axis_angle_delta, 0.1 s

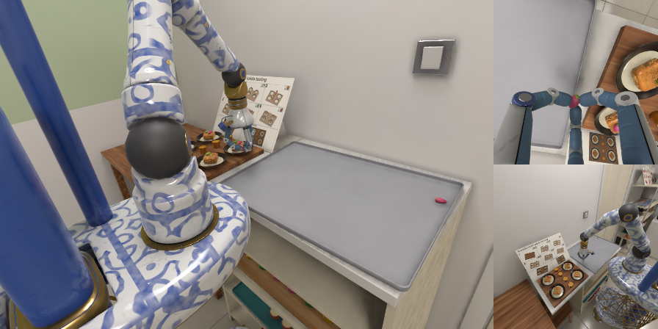R 417 220 88, 0 0 -100, 26 96 0, 12, tips 0 -15 132, 13 7 132, -11 6 132. Base. Camera -94 -442 460, 55 70 -46, 75 -65 -11

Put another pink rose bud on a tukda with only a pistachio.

position: -2.8 5.8 -0.2; rotation: 0.00 0.00 1.00 10.1; gripper: 0.0; thumb: 0.0 0.2 -0.1; index: -0.2 -0.3 -0.2; middle: 0.2 -0.3 -0.2
base: 0.0 0.0 0.0
